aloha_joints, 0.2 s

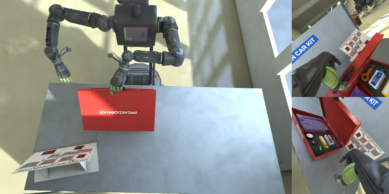R joints 59 104 -64 108 119 -47 -35, 385 -451 1015, 8 5 -100, 86 51 9, 27, tips 15 18 125, 15 76 126, 6 44 74, -10 40 66, -21 39 60. L joints 103 11 -83 96 50 -73 68, 531 -111 1161, 34 -13 -93, -85 37 -37, 41, tips 15 -6 124, 15 -80 125, 6 -43 74, -9 -40 64, -21 -39 59. Torso joints 431. Base. Camera 1051 66 2278, -40 1 -92, -2 100 2
[1.789, 0.185, -1.443, 1.681, 0.867, -1.282, 1.193, 0.43, 0.015, -0.006, 0.124, 0.015, -0.080, 0.125, 0.006, -0.043, 0.074, -0.009, -0.040, 0.064, -0.021, -0.039, 0.059, 1.037, 1.815, -1.111, 1.885, 2.071, -0.825, -0.617, 0.29, 0.015, 0.018, 0.125, 0.015, 0.076, 0.126, 0.006, 0.044, 0.074, -0.010, 0.040, 0.066, -0.021, 0.039, 0.060, 0.431, 0.000, 0.000, 0.000]

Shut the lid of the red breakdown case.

[1.788, 0.159, -1.408, 1.539, 1.080, -1.220, 0.931, 0.52, 0.014, 0.001, 0.123, 0.015, -0.084, 0.125, 0.007, -0.044, 0.074, -0.009, -0.040, 0.065, -0.021, -0.039, 0.060, 1.037, 1.814, -1.111, 1.884, 2.072, -0.825, -0.618, 0.28, 0.015, 0.017, 0.125, 0.016, 0.077, 0.126, 0.006, 0.044, 0.074, -0.010, 0.040, 0.066, -0.021, 0.039, 0.060, 0.431, 0.000, 0.000, 0.000]
